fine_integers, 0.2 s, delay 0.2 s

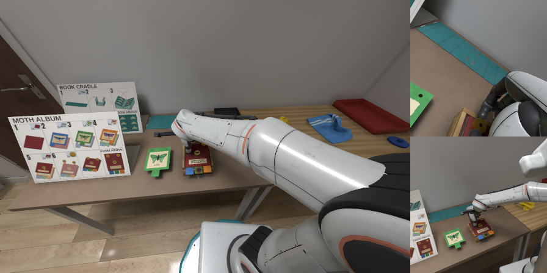R 486 267 57, 0 0 -100, 100 8 0, 9, tips 27 44 154, 25 87 156, 9 62 91, -14 58 81, -31 59 73. Base. Camera 22 162 594, 71 4 -70, 6 -100 0
48591,26719,5722,21288,23036,9,898,2725,4432,15441,2516,8735,15605,930,6185,9105,-1398,5842,8150,-3125,5895,7347,0,0,0

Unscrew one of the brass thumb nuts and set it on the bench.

48500,26636,5726,27112,15919,104,1237,2600,4134,15448,2514,8981,15584,927,6164,9137,-1419,5853,8184,-3084,5892,7379,16,0,-3
